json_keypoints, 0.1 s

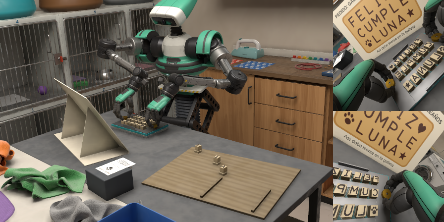R 562 -18 43, 6 4 -100, 83 -55 3, 19, tips 13 31 123, 24 65 125, 6 64 124, -10 42 57, -22 41 52. L 598 176 46, 1 -8 -100, -91 42 -4, 19, tips 16 -31 123, 23 -64 125, 6 -65 125, -9 -40 58, -21 -40 53. Base. Camera 2005 1134 667, -80 -51 -32, -52 85 -6
{"right": {"points": [554.5, -23.0, 162.3, 545.8, -7.1, 42.1, 578.1, -28.6, 43.2], "thumb": [13.2, 30.6, 123.4], "index": [23.7, 64.8, 124.6], "middle": [6.1, 63.9, 123.7], "ring": [-9.8, 41.6, 56.9], "little": [-21.7, 40.9, 51.8]}, "left": {"points": [596.9, 184.8, 165.4, 580.1, 183.9, 45.0, 615.0, 167.6, 46.4], "thumb": [15.7, -31.3, 123.5], "index": [23.5, -64.4, 125.4], "middle": [5.6, -65.2, 125.2], "ring": [-9.4, -40.2, 58.4], "little": [-21.0, -39.6, 52.9]}, "base": [0.0, 0.0, 0.000]}

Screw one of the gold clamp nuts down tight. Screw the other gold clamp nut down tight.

{"right": {"points": [555.1, -16.4, 162.9, 557.9, -6.7, 42.7, 570.3, -27.4, 43.7], "thumb": [17.2, 45.6, 118.4], "index": [22.7, 57.8, 122.6], "middle": [6.1, 60.0, 121.7], "ring": [-9.9, 41.5, 56.9], "little": [-21.7, 41.7, 51.3]}, "left": {"points": [601.2, 186.5, 164.9, 590.3, 186.2, 44.8, 605.7, 167.8, 45.8], "thumb": [15.7, -45.3, 119.5], "index": [22.5, -55.4, 123.4], "middle": [5.6, -56.2, 122.2], "ring": [-9.4, -41.0, 57.1], "little": [-20.7, -39.7, 52.3]}, "base": [0.0, 0.2, 0.000]}
